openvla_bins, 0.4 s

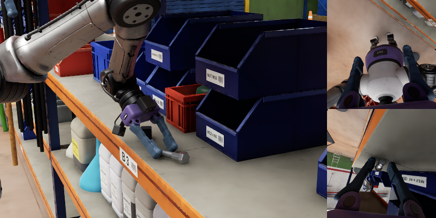R 0 90 1120, 52 78 -35, 73 -20 65, 32. L -441 -253 1284, 3 96 27, 93 8 -37, 100. Camera 405, -2 -96 -27

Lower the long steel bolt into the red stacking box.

128 128 128 128 128 129 0 128 128 128 128 128 128 255
